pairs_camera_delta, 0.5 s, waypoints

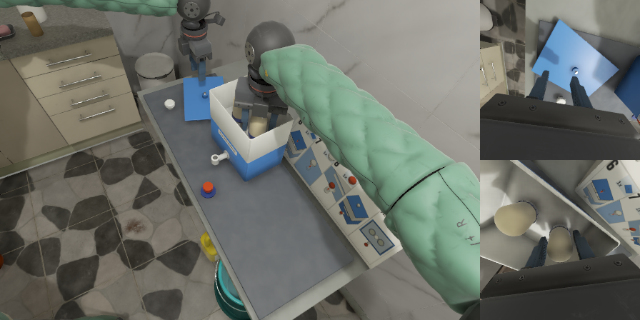R 42 -78 688, -5 57 82, 98 17 -6, 50. L -125 -264 877, -5 57 82, 48 74 -48, 42. Camera 664, 5 -57 -82

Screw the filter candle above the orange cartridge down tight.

R: position x=-1 y=+0 z=-1 rotation rx=+3.4 ry=-35.7 rz=-51.0 | L: position x=+0 y=+0 z=+0
